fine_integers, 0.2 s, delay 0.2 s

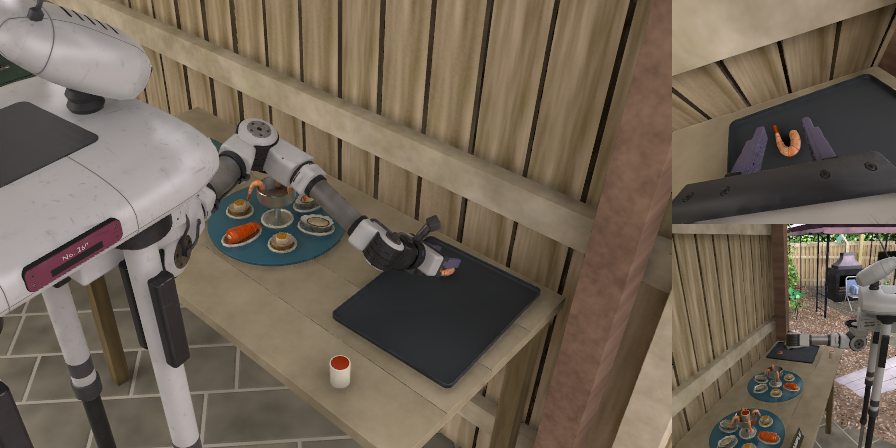R 780 -294 53, 84 -19 -51, -23 -97 0, 49. Base. Camera -340 -847 1051, 64 49 -60, 61 -79 0
77994,-29426,5280,26191,-3075,14945,4933,0,0,0

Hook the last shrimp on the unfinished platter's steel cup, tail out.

78254,-29444,2962,26148,-3185,14915,4933,-18,8,0
